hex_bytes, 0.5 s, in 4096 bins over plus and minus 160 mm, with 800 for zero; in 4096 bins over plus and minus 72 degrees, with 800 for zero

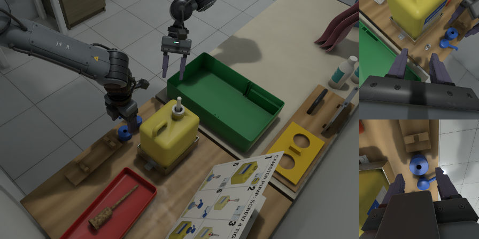R -130 808 550, 0 100 0, -78 0 62, 66. L 26 719 689, -8 76 -64, -99 0 12, 45. Base. Camera 887, 6 82 58, 100 -7 0

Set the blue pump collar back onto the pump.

8087FF8888028017F94C5800800800800800800842800800800
